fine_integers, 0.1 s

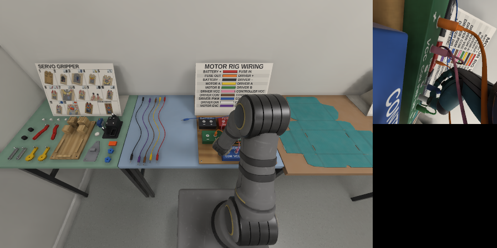R 454 -124 71, 16 -85 -50, 99 15 6, 0, tips 15 32 90, 16 51 91, 5 38 53. Base. Head 0 52. Camera 15 159 703, 62 0 -79, 0 -100 0
45403,-12449,7065,14610,16347,-7722,0,1457,3194,8998,1623,5055,9143,524,3783,5271,0,0,0,-7,9068

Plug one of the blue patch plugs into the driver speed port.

45225,-12287,6815,14607,16352,-7728,0,1608,3991,8636,1707,4250,8720,526,3781,5281,-1,-5,0,-10,9068
